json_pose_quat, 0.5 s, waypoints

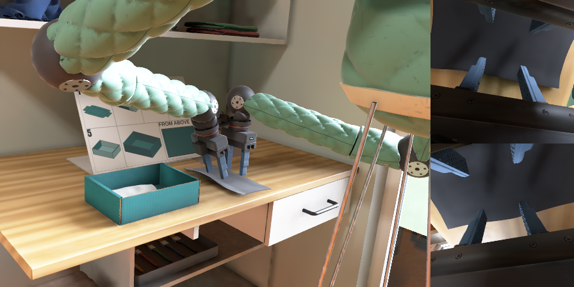R 651 -317 831, -1 0 -100, 99 -16 -1, 56. L 664 -242 834, -6 -34 -94, -99 16 0, 55. Base. Camera -83 670 1221, 62 -74 -25, -75 -65 7
{"right": {"position": [0.651, -0.317, 0.831], "rotation": [0.002, -0.762, -0.647, 0.003], "gripper": 0.056}, "left": {"position": [0.664, -0.242, 0.834], "rotation": [0.133, 0.638, -0.750, 0.113], "gripper": 0.055}, "base": [0.000, 0.000, 0.000]}

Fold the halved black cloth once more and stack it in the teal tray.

{"right": {"position": [0.651, -0.317, 0.814], "rotation": [0.001, -0.762, -0.648, 0.004]}, "left": {"position": [0.663, -0.242, 0.816], "rotation": [0.133, 0.639, -0.749, 0.113]}}
